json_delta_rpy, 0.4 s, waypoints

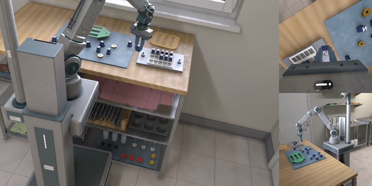R 453 -276 100, -4 5 -100, 39 92 3, 20. Base. Camera -948 -418 971, 76 5 -65, 17 -98 11

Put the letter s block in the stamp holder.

{"arm": {"position": {"x": 11.7, "y": -26.4, "z": -0.4}, "rotation": {"roll": 1.6, "pitch": -1.7, "yaw": 26.8}, "grip": 0.00}}
